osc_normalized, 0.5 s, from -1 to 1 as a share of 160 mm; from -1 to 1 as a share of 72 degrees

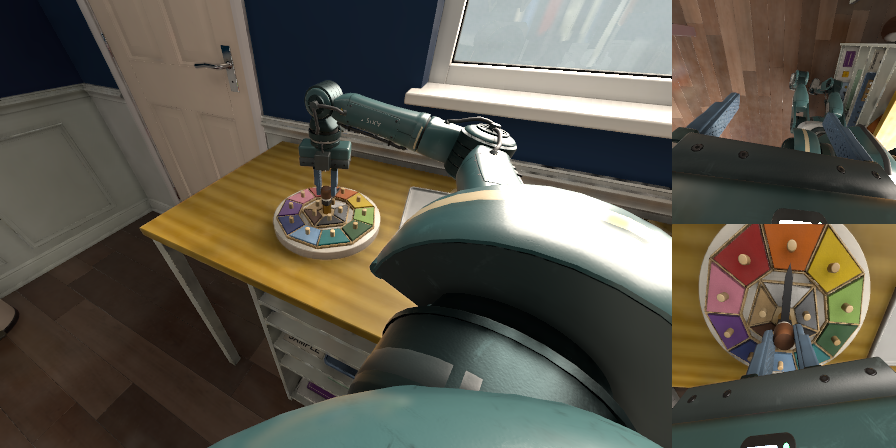R 437 -484 98, 0 0 -100, -87 -49 0, 25. L 277 312 423, 0 0 -100, 0 -100 0, 110. Base. Head -52 40. Camera 82 -67 447, 47 -60 -64, -79 -61 0

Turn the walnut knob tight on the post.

[0.001, 0.001, -0.001, -0.003, 0.005, -0.328, 1.00, 0.000, 0.000, 0.000, 0.000, 0.000, 0.000, -1.00, 0.000, 0.000, 0.000, 0.000, 0.000]
